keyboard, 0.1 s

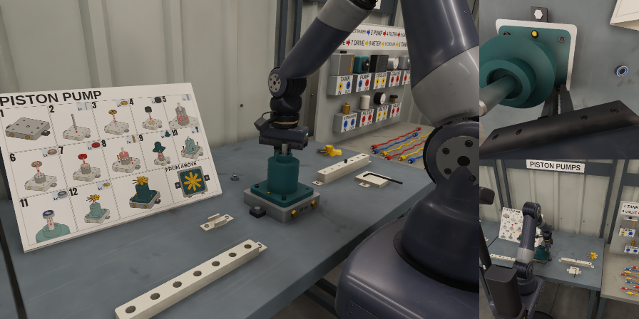R 109 295 719, 0 100 -1, -88 0 47, 7. Base. Camera 352, 0 34 94, 100 -1 0

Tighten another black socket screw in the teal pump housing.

> z15
